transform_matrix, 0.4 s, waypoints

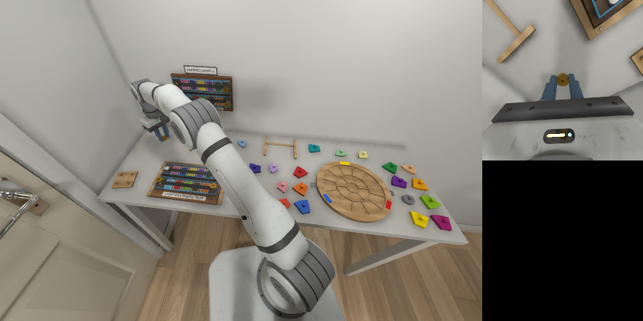R 667 390 895, 1 1 -100, -68 73 0, 23. Base. Camera 2 138 1444, 65 -10 -75, -15 -99 0
matrix: -0.729 -0.685 0.010 0.667 -0.685 0.729 0.008 0.390 -0.013 -0.001 -1.000 0.895; gripper: 0.023
base: 0.000 0.000 0.000

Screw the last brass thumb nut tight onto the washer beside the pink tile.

matrix: -0.181 -0.983 0.009 0.588 -0.983 0.181 0.005 0.388 -0.006 -0.008 -1.000 0.901; gripper: 0.014
